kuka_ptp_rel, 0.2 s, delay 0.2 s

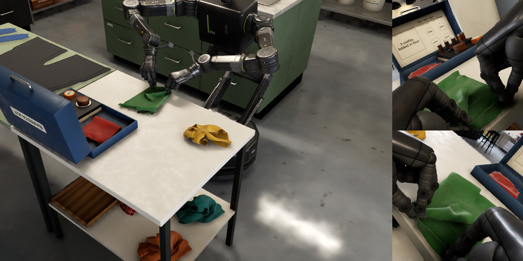R joints 98 47 -98 112 54 -45 58, 538 -91 22, 7 19 -98, 89 42 14, 0, tips 14 42 124, 22 46 124, 7 51 126, -10 43 56, -22 42 51. L joints 97 37 -107 116 12 -45 104, 535 0 27, 27 -41 -87, -87 28 -41, 0, tips 16 -41 125, 26 -50 126, 4 -51 125, -10 -43 56, -22 -42 51. Torso joints 181. Base. Camera 1798 1052 1044, -65 -45 -61, -59 81 3

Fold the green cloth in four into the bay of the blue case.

R: PTP_REL {A1 -0.12, A2 0.55, A3 0.07, A4 0.86, A5 -0.41, A6 -0.23, A7 0.33}
R: GRIP(21.6)
R: SET_thumb({thumb_x -1.0, thumb_y -16.8, thumb_z 2.5})
R: SET_index({index_x 0.4, index_y 13.5, index_z 0.2})
R: SET_middle({middle_x 0.7, middle_y 12.7, middle_z 1.4})
R: SET_ring({ring_x 0.1, ring_y 0.0, ring_z 6.3})
R: SET_little({little_x 0.3, little_y -2.6, little_z 7.4})
L: PTP_REL {A1 0.00, A2 0.02, A3 0.01, A4 0.06, A5 -0.03, A6 -0.04, A7 0.01}
